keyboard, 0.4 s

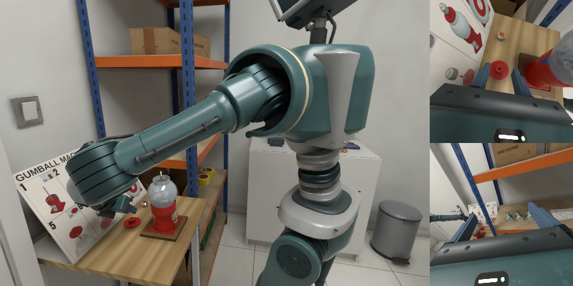R 235 2 1060, -100 7 2, 2 1 100, 110. L -307 447 679, 14 71 69, 98 1 -20, 46. Base. Camera 526, 0 30 96, 100 0 0

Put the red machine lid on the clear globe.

L> d4 f31 w17
